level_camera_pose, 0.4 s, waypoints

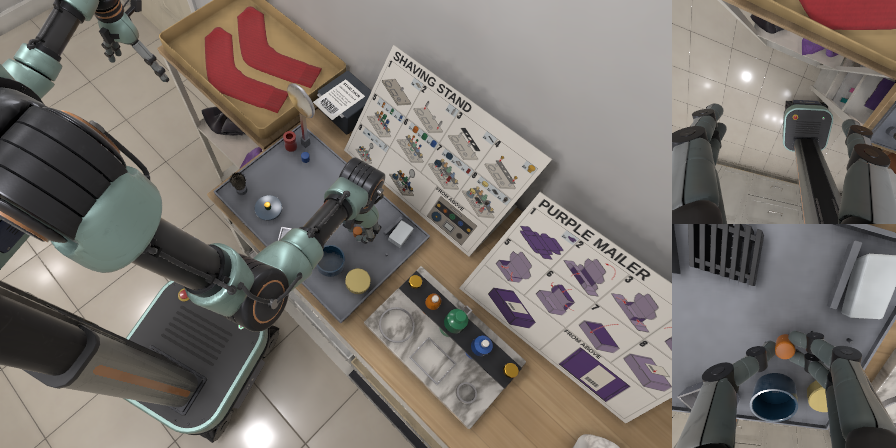R 45 992 434, 0 100 0, 85 0 -52, 11, tips 0 -16 145, 12 13 146, -12 12 146. L -478 844 804, 0 100 0, 88 0 -47, 126, tips 0 75 145, 12 -74 147, -12 -74 147. Base. Camera 1032, 0 91 41, 100 0 0
R511748359500600500585500448011t500500500i500500500m500500500 L381711451500600500588500453126t500500500i500500500m500500500 B500500500

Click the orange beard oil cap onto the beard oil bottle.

R522733346501600499581498442000t500521489i500483492m500483492
